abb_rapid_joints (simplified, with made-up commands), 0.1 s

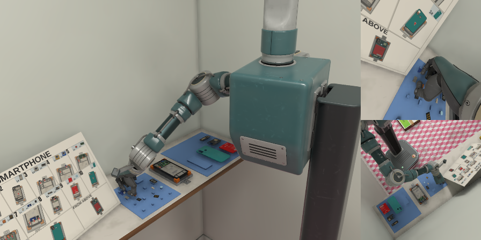R joints 72 14 -116 78 34 -60 106, 584 13 877, 0 0 -100, 98 -18 0, 10, tips 18 29 107, 18 65 108, 7 43 74, -10 40 66, -21 39 59. Torso joints 861. Base. Camera -189 711 1630, 54 -74 -41, -82 -57 -5
MoveAbsJ [72.2,13.9,-116.4,78.1,33.6,-60.3,105.6], v10, fine, tool0;
g_MoveTo 10.1;
Set_thumb [17.6,28.9,106.6];
Set_index [17.8,64.9,108.1];
Set_middle [6.5,43.1,73.7];
Set_ring [-9.7,40.4,65.8];
Set_little [-21.4,39.3,59.4];
Set_torso [861.0];
Set_base [0.0,0.0,0.0];

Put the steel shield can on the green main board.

MoveAbsJ [70.6,12.4,-116.4,75.7,32.8,-59.7,106.0], v150, fine, tool0;
Set_thumb [17.6,28.6,106.9];
Set_index [17.7,65.0,108.1];
Set_middle [6.5,43.2,73.6];
Set_ring [-9.8,40.5,65.5];
Set_little [-21.1,39.5,59.5];
Set_base [0.1,0.0,0.0];
